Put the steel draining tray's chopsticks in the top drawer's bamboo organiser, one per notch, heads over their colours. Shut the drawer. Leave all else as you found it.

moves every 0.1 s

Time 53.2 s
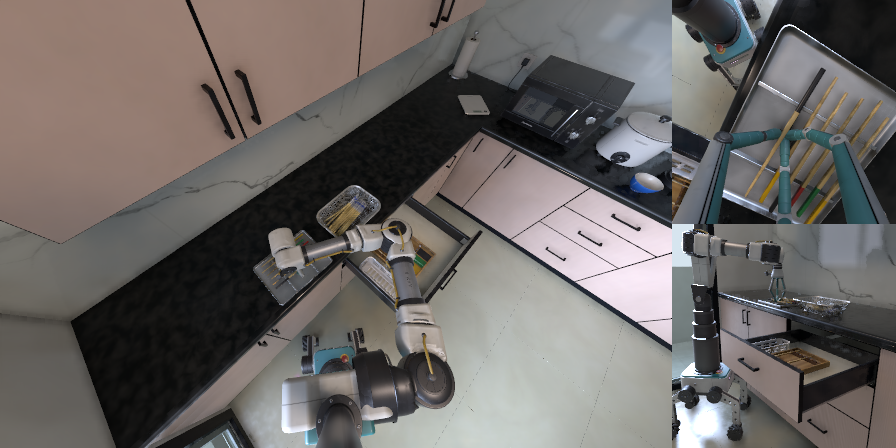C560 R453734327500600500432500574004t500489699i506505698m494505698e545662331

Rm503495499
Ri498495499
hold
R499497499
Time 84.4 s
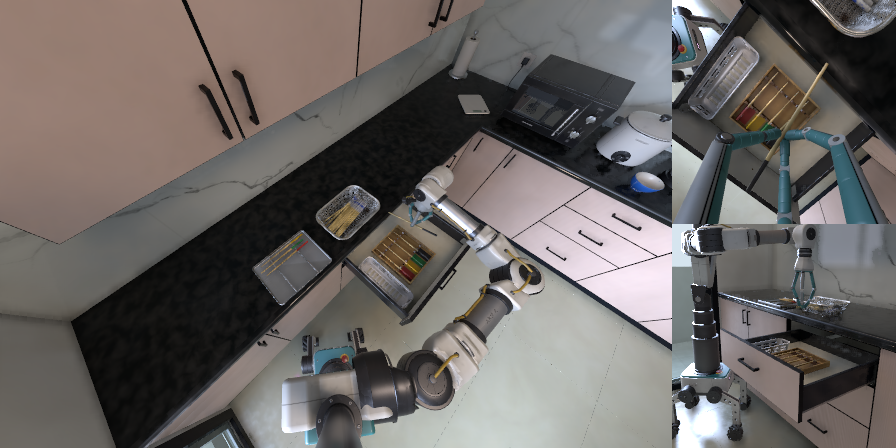C560 R587719377500600499557501582004t500489699i505505699m495505698e622653293

R547541511500518499500
R540548510501517499500
R532554507501512500500
R525558506e498516500
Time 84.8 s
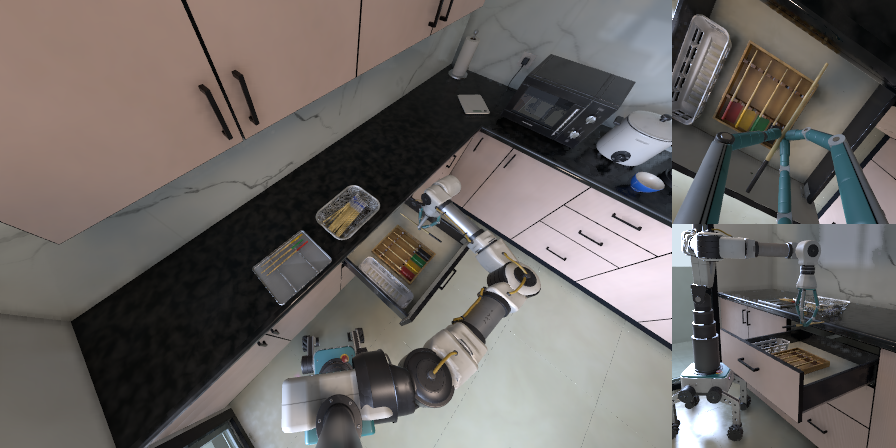C560 R600736381500600499571501571004t500489699i505505699m495505698e622658292

R517562504501502500500e495517504
R511563502
R505564500
R501561499
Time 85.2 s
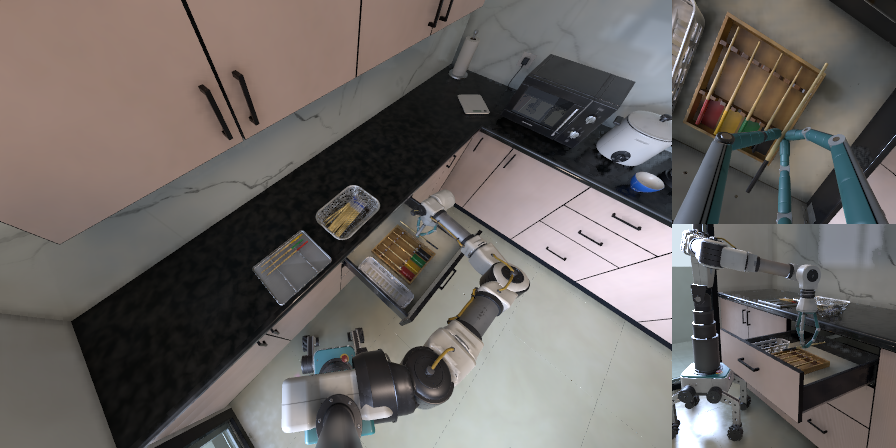C560 R604759382500600499572501570004t500489699i505505699m495505698e620665293

R500552499
R499539499
R499522499
hold
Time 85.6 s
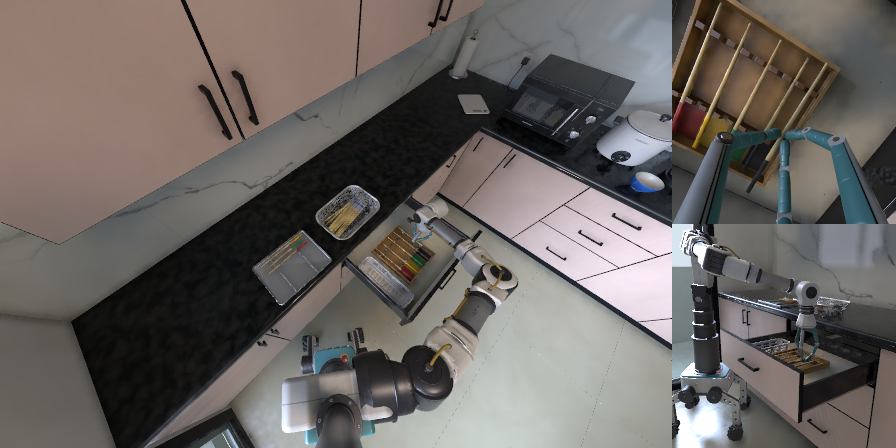C560 R604772382500600499571500570004t500489699i505505699m495505698e618671295

hold
hold
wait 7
R499507499
R499515498
